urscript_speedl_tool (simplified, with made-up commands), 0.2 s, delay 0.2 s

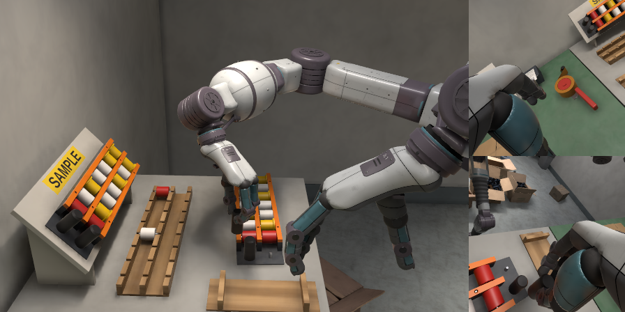R 9 588 960, -1 100 1, 60 1 -80, 17, tips 21 38 153, 33 76 154, 9 76 154. L 157 391 525, 0 100 0, 100 0 -4, 119, tips 22 14 152, 30 -130 154, 6 -130 154. Base. Camera 726, 0 42 91, 100 0 0

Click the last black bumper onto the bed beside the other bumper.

right: speedl(in_tool([0.126, 0.062, 0.019, -0.01, -0.04, 0.63]), a=5)
right: rq_move(250)
right: set_thumb([0.000, 0.000, 0.000])
right: set_index([0.000, 0.000, 0.000])
right: set_middle([0.000, 0.000, 0.000])
left: speedl(in_tool([0.000, 0.000, 0.000, 0.00, 0.00, 0.00]), a=5)
left: rq_move(0)
left: set_thumb([0.000, 0.000, 0.000])
left: set_index([0.000, 0.000, 0.000])
left: set_middle([0.000, 0.000, 0.000])
set_base([0.000, 0.000, 0.00])
